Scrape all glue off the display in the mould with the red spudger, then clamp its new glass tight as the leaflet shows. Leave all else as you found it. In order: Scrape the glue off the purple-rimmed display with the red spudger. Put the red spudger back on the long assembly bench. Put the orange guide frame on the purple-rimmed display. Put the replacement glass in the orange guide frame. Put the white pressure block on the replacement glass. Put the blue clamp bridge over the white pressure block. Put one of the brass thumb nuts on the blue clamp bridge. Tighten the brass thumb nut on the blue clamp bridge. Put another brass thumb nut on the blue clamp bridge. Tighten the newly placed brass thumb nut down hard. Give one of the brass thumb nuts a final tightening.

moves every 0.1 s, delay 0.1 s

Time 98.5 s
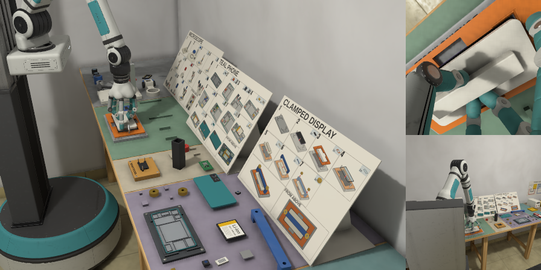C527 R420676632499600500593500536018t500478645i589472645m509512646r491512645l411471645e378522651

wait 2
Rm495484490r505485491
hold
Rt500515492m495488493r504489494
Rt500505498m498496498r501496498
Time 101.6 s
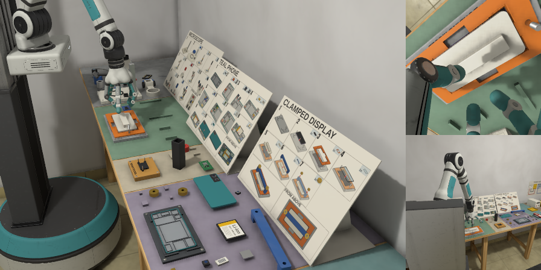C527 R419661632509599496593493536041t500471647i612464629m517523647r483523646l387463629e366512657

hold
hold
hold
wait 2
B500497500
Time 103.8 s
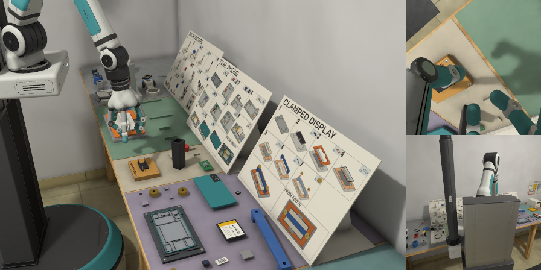C527 R438660566512599495593490537041t500471647i612464629m517523647r483523646l387463629e381511591

B506429501
B506429501
B506429501
B506429501
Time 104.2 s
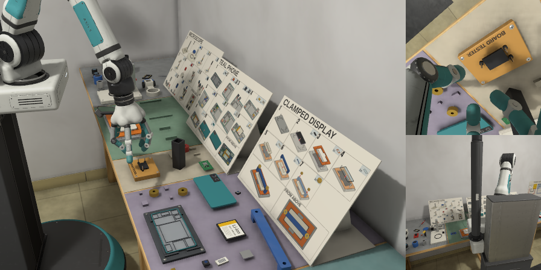C527 R446660536512599495592490537041t500471647i612464629m517523647r483523646l387463629e389511561

B506431501
B506433501
B506435501
B506437501
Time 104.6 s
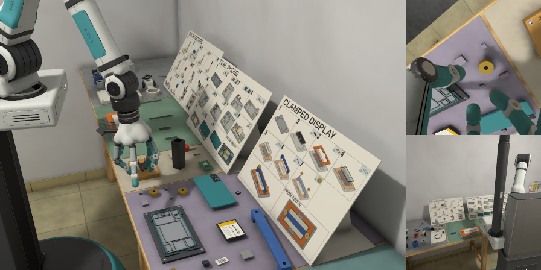C527 R454660506512599495592490537041t500471647i612464629m517523647r483523646l387463629e398511531

B505440501
B504442501
B505446501
B505452501
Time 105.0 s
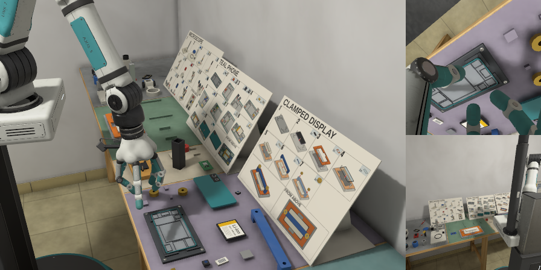C527 R461659481513599495592490538041t500471647i612464629m517523647r483523646l387463629e406512504

B504458501
B503463501
B502468500
B502473500
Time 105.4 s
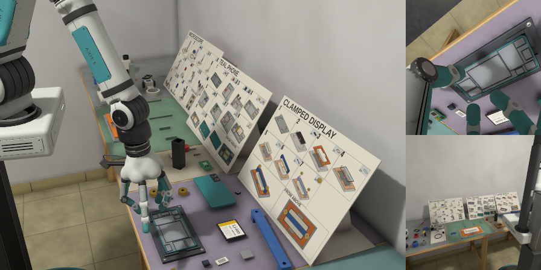C527 R467659462513599495592490538041t500471647i612464629m517523647r483523646l387463629e411512485

B502478501
B502484501
B501490500
hold
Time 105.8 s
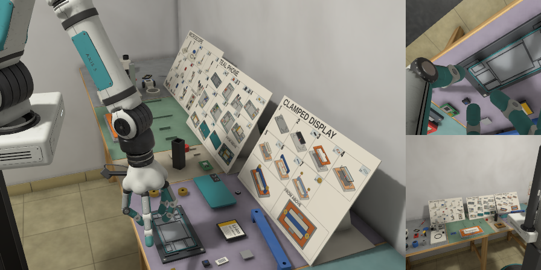C527 R470659452513599495592490538041t500471647i612464629m517523647r483523646l387463629e414512475

hold
hold
hold
hold
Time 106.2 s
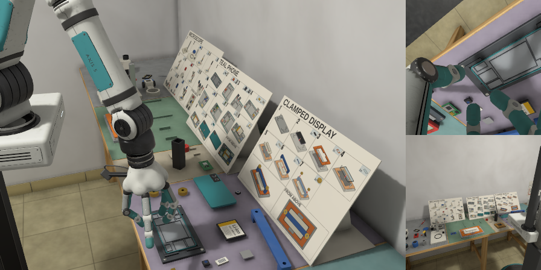C527 R470659451513599495592490538041t500471647i612464629m517523647r483523646l387463629e414512475

R505500500499500496500t500499500m500501500r499501500
R510497502497500492500
R514495503495501487500
R519494503494501483500
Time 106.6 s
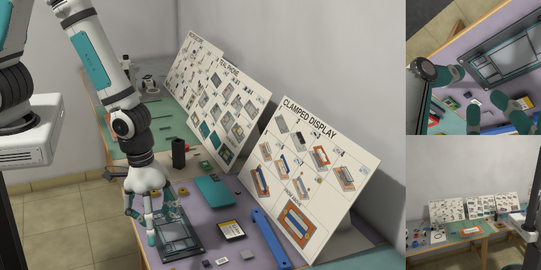C527 R472658452519598492591485538043t500470647i612464629m517524647r483524646l387463629e413511476

R524494504495501483500
R529495506497502483500
R536497507499502485500
R543499508502502489500
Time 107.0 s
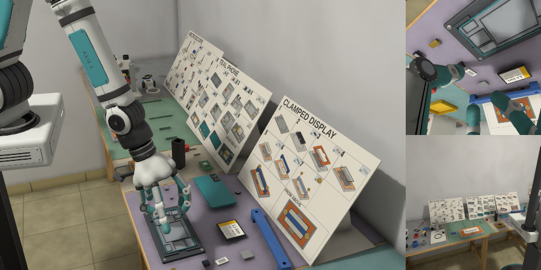C527 R483655455543589484586465537043t500470647i612464629m517524647r482524646l387463629e413510479

R550501509504503493500
R553503510505503496500
R549508509506503500500
R543512507506503504500
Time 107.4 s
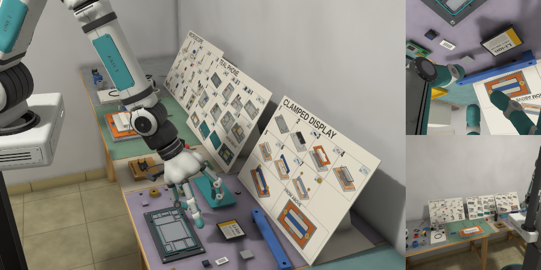C527 R504654460552584486583454532043t500470647i612464629m517524647r482524646l387463629e423515479

R533511504505503505500
R522508502504502504500
R511505498
hold
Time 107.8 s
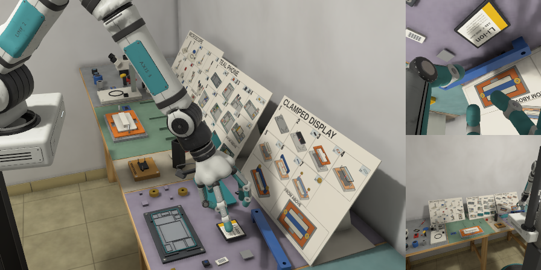C527 R519658464546588490587457525043t500470647i612464629m517524647r482524646l387463629e433522480

R500502496
hold
hold
hold
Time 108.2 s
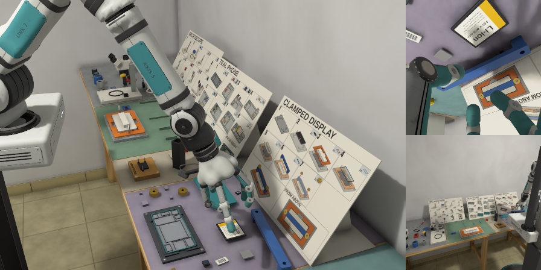C527 R520659464546588490587457525043t500470647i612464629m517524647r482524646l387463629e433523480

hold
R501502495
R501503493
R501504493
hold
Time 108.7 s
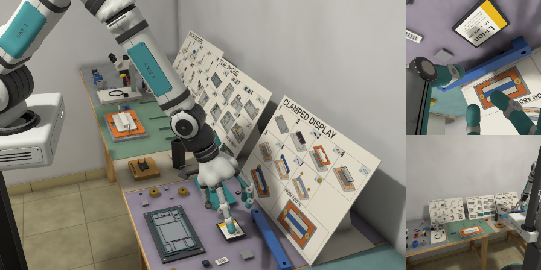C527 R520659463546588490587457524043t500470647i612464629m517524647r482524646l387463629e433523480

hold
hold
R509505495502500505500
R518509494503500510500
R526513492504500515500
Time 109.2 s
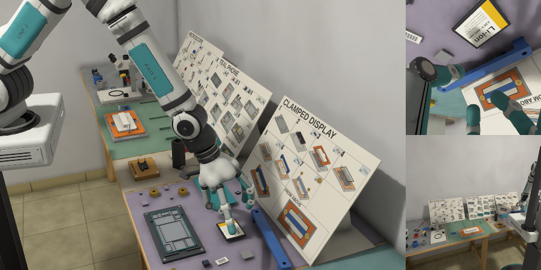C527 R521660463543590491588460524043t500470647i612464629m517524647r482524646l387463629e435524479

R531515492504500518500
R532516492504499518500
R530515494504500517500
R525515495503500515500
